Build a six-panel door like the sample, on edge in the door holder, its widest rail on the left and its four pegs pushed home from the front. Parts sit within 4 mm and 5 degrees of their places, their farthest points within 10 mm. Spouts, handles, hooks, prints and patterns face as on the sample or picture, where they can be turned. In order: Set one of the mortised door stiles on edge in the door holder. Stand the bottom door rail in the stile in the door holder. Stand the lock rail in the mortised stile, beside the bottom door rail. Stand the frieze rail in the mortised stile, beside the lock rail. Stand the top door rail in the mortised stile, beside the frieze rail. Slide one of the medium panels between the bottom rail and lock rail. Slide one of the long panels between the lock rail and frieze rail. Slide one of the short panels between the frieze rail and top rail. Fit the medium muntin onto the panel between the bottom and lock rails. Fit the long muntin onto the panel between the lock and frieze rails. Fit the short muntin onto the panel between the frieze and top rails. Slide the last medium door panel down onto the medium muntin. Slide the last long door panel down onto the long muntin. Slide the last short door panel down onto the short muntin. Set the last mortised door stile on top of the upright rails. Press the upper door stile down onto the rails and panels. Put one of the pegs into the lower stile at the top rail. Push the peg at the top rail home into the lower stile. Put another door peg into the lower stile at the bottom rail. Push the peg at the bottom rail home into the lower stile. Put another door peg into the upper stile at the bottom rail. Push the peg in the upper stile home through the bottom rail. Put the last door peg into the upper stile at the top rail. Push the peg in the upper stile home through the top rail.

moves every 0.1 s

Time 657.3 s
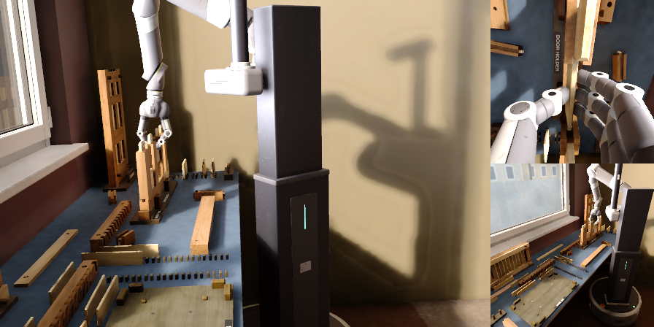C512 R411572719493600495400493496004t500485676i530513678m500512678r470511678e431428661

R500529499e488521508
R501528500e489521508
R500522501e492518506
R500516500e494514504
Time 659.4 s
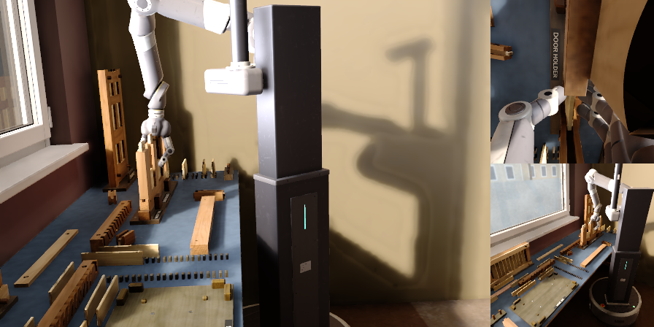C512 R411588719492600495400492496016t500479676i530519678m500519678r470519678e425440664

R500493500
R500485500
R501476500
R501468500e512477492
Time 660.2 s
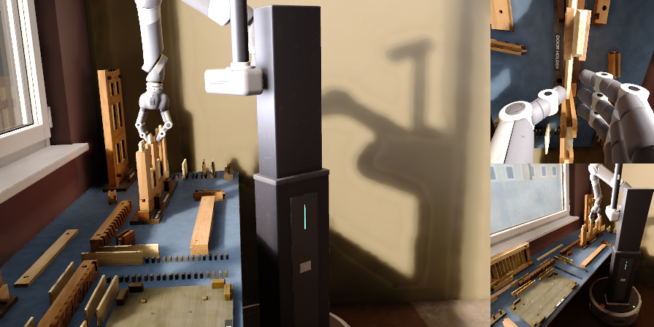C512 R412560719492600495400492496016t500479676i530519678m500519678r470519678e436421659

R500460500e520476490
R500466500e517481492
R500475500e512487495
R500484501e508492497
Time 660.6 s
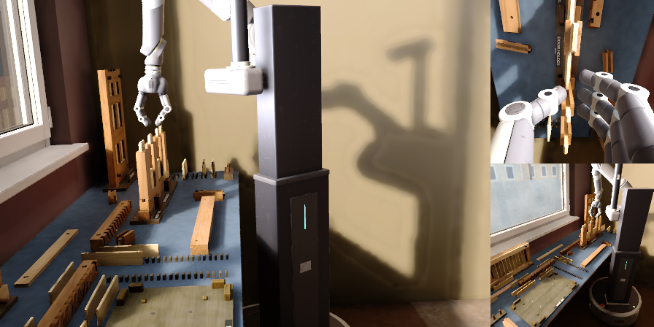C512 R412547719492600495400492496016t500479676i530519678m500519678r470519678e444411655

R500493501
hold
R500500500
hold
R501499501t500497500i500503500m500504500r500503500
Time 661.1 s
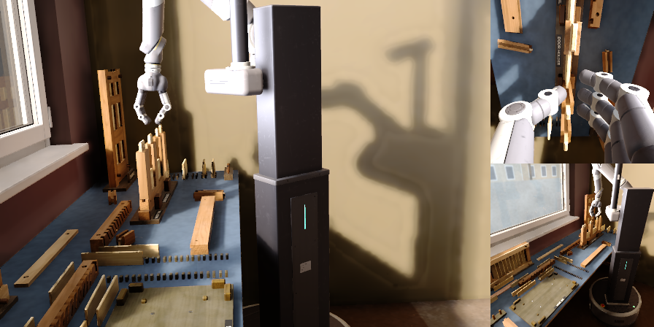C512 R412546719492600495400492496017t500479676i530519678m500519678r470519678e445411655

R506497505t500488500i500512500m500512500r500511500
R513494511500500499500t500488500i500512500m500512500r500512500
R521490519500500498500
R528488526500500498500
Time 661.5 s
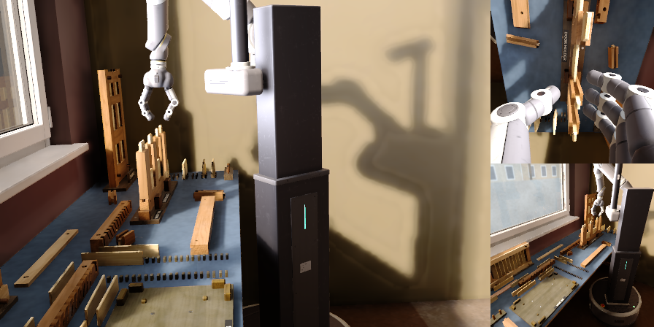C512 R418542726494600495400494495039t500468676i530530678m500530678r470531679e446409658

R533489532500500497500i500502500m500502500
R534492536500501497500
R533498539501501496500
R531504541501500496500
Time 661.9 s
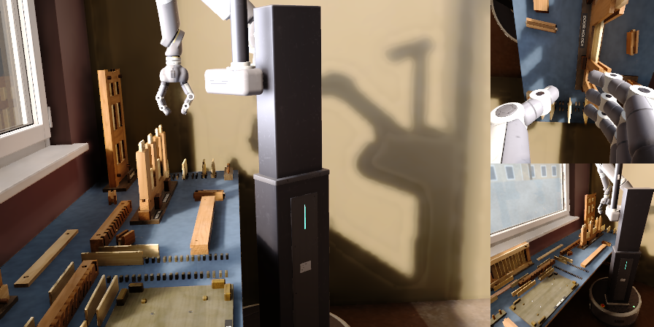C512 R433540742499600496400499496042t500467676i530532678m500532678r470532679e445408668

R528510542501500496500
R525516543501500496500
R522521543501500496500e481527535
R519523542501500496500
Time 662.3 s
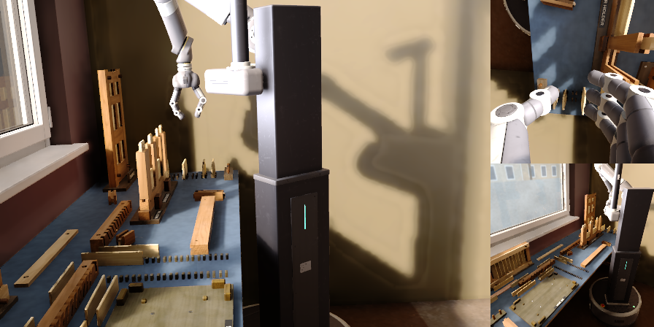C512 R443548762505600496400505496042t500467676i530532678m500532678r470532679e437418684

R516527540502500497500
R514530539502501497500
R511533537501501497500
R508535537501500497500
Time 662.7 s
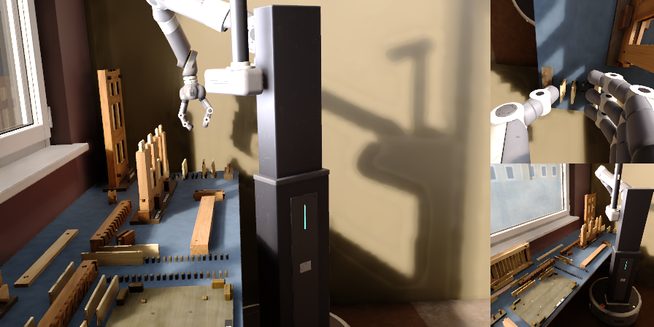C512 R449562780510599497401510497042t500467676i530532678m500532678r470532679e431432701

R505537535502500498500
R502539532502500498500
R499542530502500498500
R495543528502500498500
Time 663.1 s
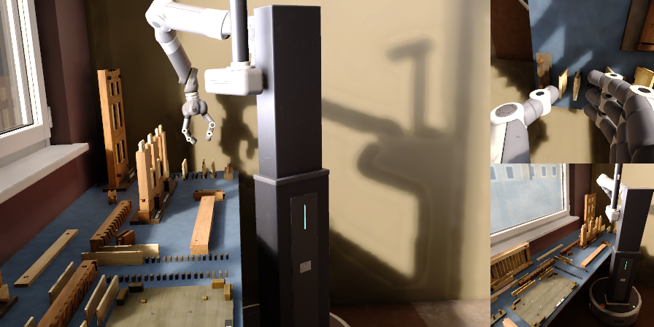C512 R449580794514599499401514497042t500467676i530532678m500532678r470532679e429450715

R494540525
R494535520501500499500
R496526515501500499500
R496517510
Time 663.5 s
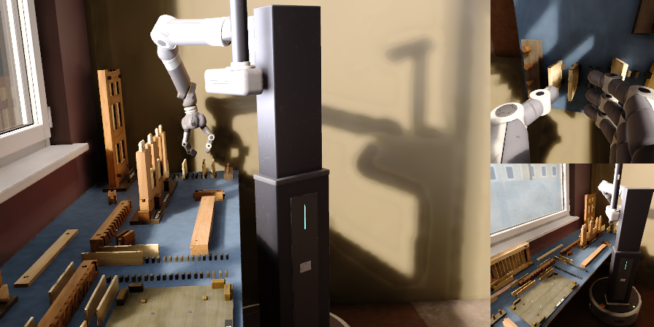C512 R447594802517599499401517497042t500467676i530532678m500532678r470532679e431466724

R497508505
hold
hold
R500499500501500500500
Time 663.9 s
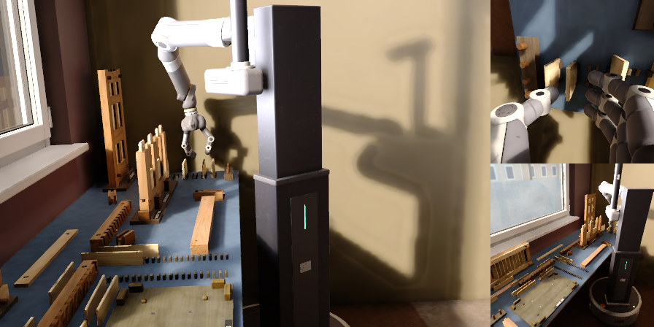C512 R446596803516599500401516497042t500467676i530532678m500532678r470532679e431468725

hold
R500501499
R500506499
R500511500
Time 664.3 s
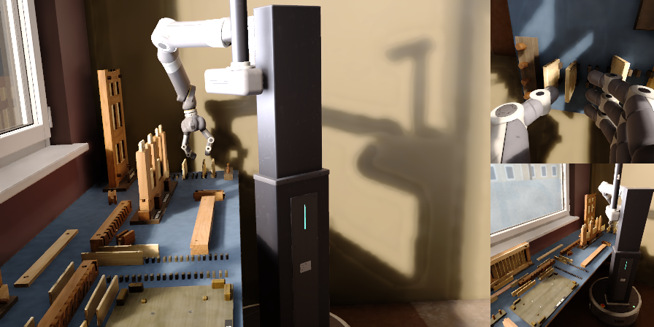C512 R446597803516599500401516498042t500467676i530532678m500532678r470532679e431469724

R500515500
R500516500
R500515500
R500514500
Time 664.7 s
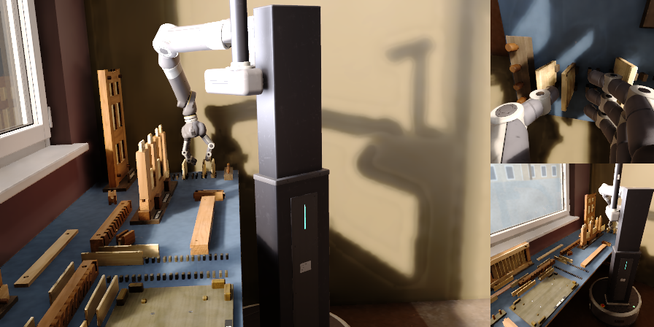C512 R446604803516599500401516498042t500467676i530532678m500532678r470532679e432474726

R500513499
R500509499
R500505500
hold
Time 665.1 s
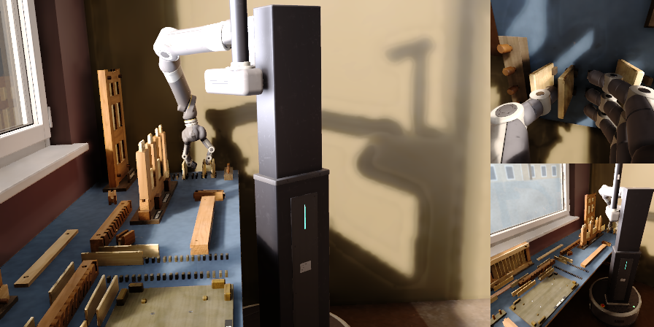C512 R446608803516599500401516498042t500467676i530532678m500532678r470532679e432477726

hold
hold
Rt500502500m500494502
Rm500486496
Rm500486496
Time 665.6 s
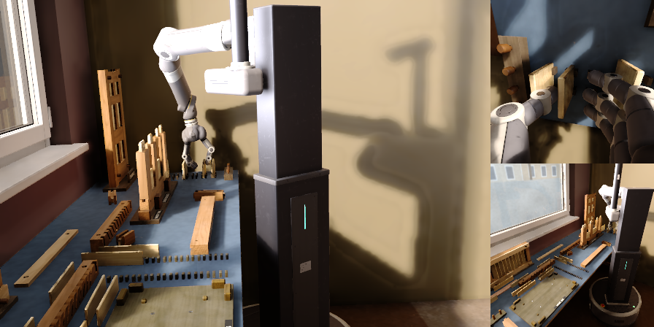C512 R446608803516599500401516498032t500468676i530532678m500523677r470532679e432477726

Rm500486496
Rm500488497
Rm500489497
Rm500489496
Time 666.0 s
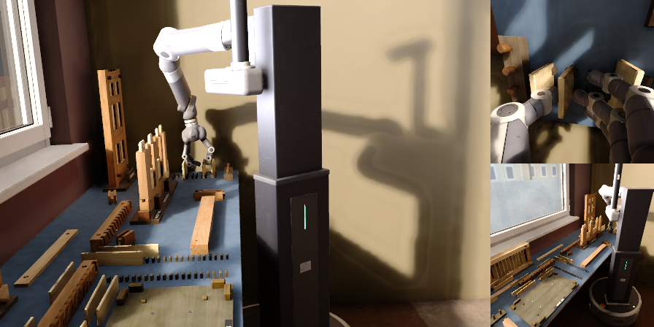C512 R446608803516599500401516498017t500469676i530532678m500509673r470532679e432477726

Rm500489496
Rm500490497
Rm500494498
hold
Rm500497498
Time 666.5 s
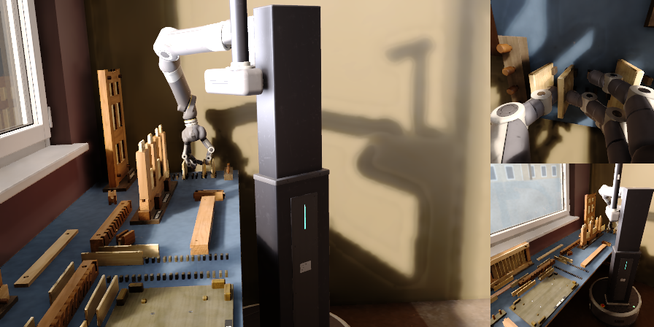C512 R446608803516599500401516498008t500469676i530532678m500500670r470532679e432477726

R500498500m500496498
R500492500m500495497
R500484499t500501499m500495496
R499473495t500502499
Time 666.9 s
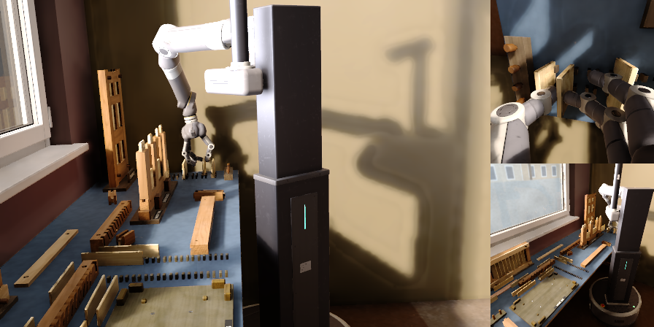C512 R446603802516599500401516498005t500468676i530532678m500497668r470532679e432474725

R497463491t500503498m500497498
R494459483t500505498m500498500
R492458477500500499500m500500502
R490459474t500506498m500501502
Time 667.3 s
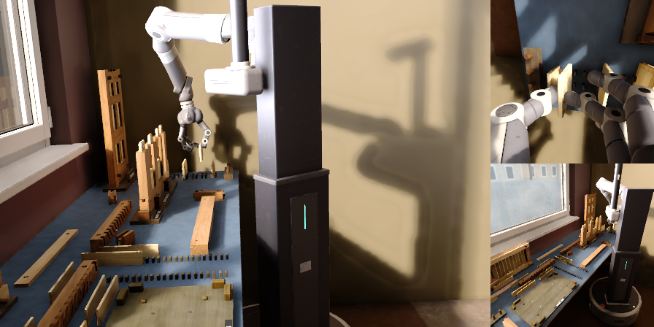C512 R443584794516599501401516498005t500469675i530532678m500498669r470532679e428459716

R490459473
R490459472
R490460472
R488461472
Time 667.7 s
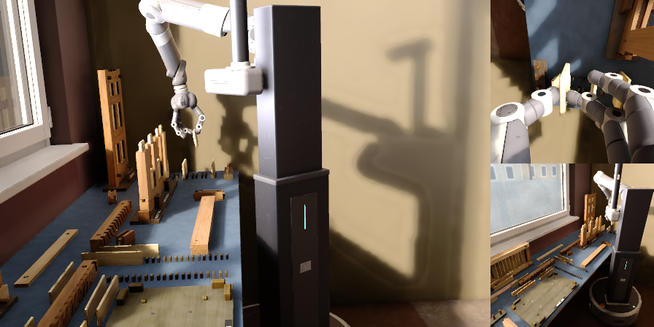C512 R439566782516599501401516498006t500471675i530532678m500499670r470532679e427444702

R486462471
R484463471499500498500
R483464471
R482465470
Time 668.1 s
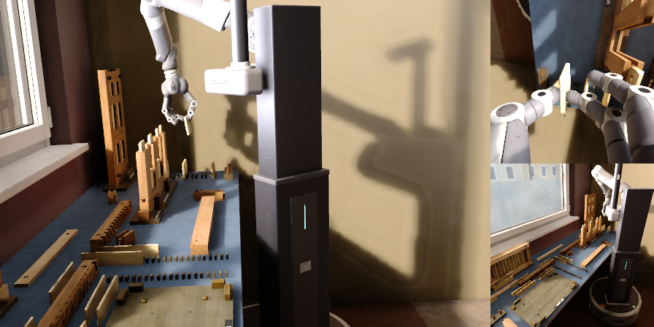C512 R432550768517598501402517498006t500471675i530532678m500499670r470532679e429431686

R480466469e507481465
R477470469500500499500
R473474469
R469478471499500498500
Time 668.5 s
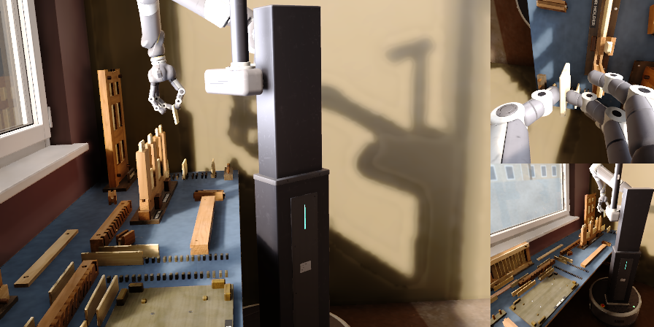C512 R422537754518598501402518498006t500471675i530532678m500499670r470532679e433423670

R466483474
R465493487
R467504500499500499500
R479512505
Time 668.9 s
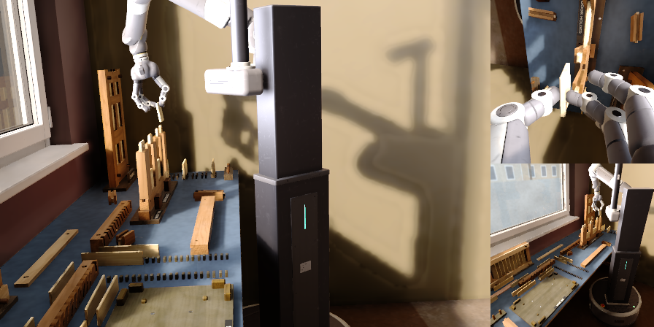C512 R407535749520598501402520498006t500471675i530532678m500500670r470532679e432425667

R493514504500500500500
R500508500
hold
hold
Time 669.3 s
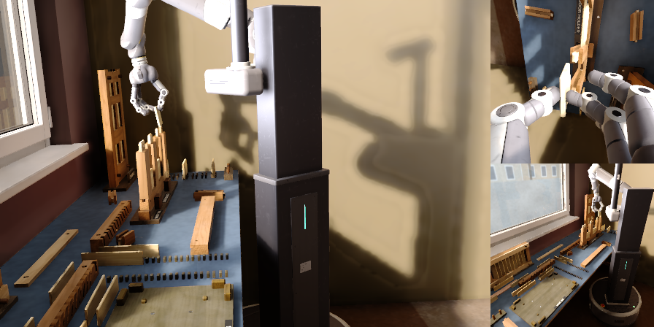C512 R407538749520598501402520498006t500471675i530532678m500500670r470532679e430428668

hold
R501500501500500502500
R501500501499500504500
R501500501499500505500
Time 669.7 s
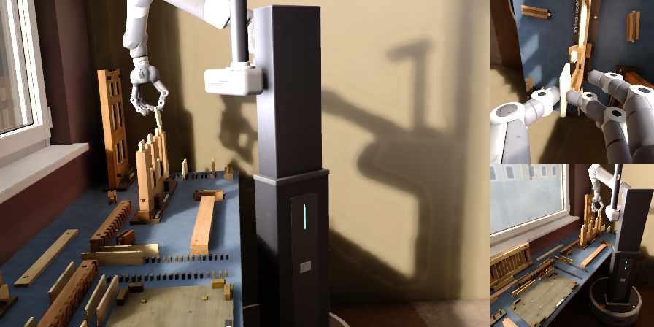C512 R407538749516599500401516497006t500471675i530532678m500500670r470532679e431427668

R501500502499500506500
R502500501499500506500
R502501501499500505500
R501501502499500505500
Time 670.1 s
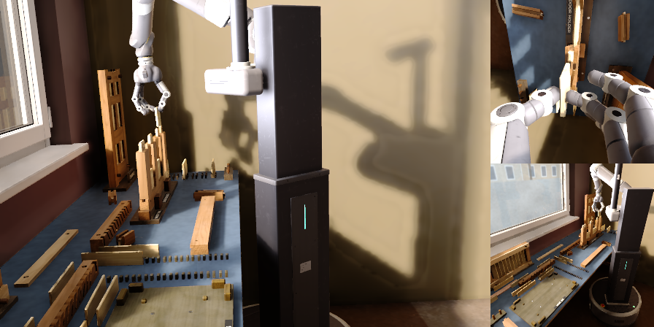C512 R407539750508600498400508497006t500471675i530532678m500500670r470532679e433423670

R501502502499500505500
R501506500
R500511500500500502500
R500515500500500501500
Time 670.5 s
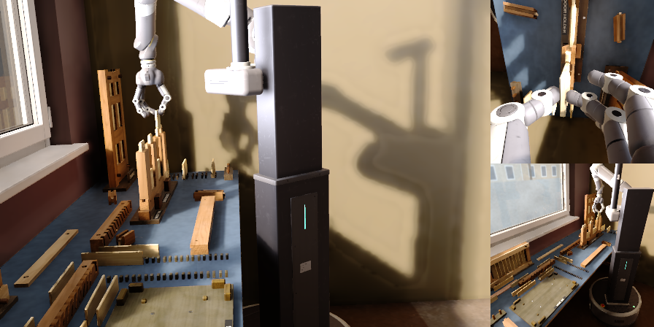C512 R407543750503600497400503497006t500471675i530532678m500500670r470532679e433423672

R500517500
R500515500
R500510500
R501505500
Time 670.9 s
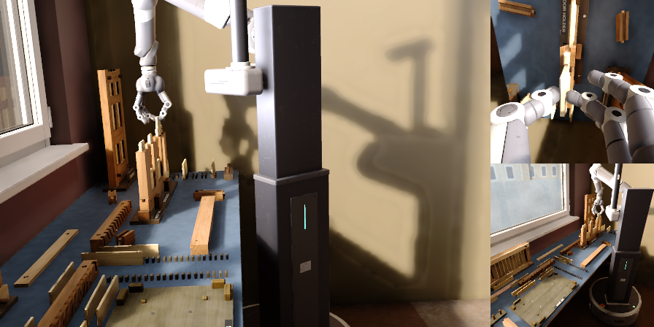C512 R407548750504600497400504497006t500471675i530532678m500500670r470532679e431426673

hold
hold
hold
R500506500
